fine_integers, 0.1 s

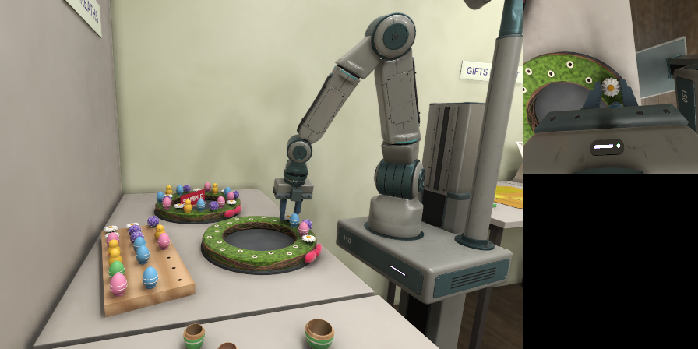R 332 -156 51, -1 -22 -98, -98 21 -3, 33. Base. Camera 753 641 358, -37 -91 -19, -93 37 3
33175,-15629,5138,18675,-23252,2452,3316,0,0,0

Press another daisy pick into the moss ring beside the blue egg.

33256,-15652,5425,18666,-23291,2535,2024,-2,1,0
